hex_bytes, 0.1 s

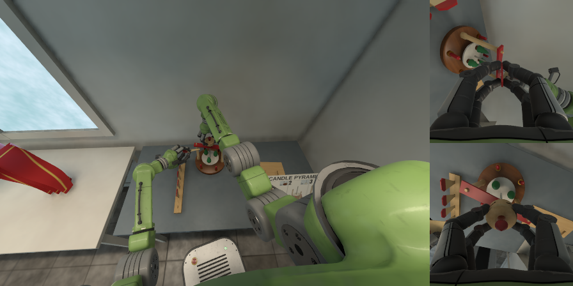R -30 634 535, 1 100 -1, 93 -1 37, 34, tips 19 -25 145, 18 25 145, -18 25 145, -18 -24 145. L -155 637 458, 52 42 74, 1 -87 49, 0, tips 18 7 146, 18 -7 146, -18 -5 146, -18 8 146. Base. Camera 865, 0 78 63, 100 0 0

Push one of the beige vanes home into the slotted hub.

800800800800800800D998008008008008008008008008008008008007DC82586B7DE7F37C9FF2800800800800800800800800800800800800800800800
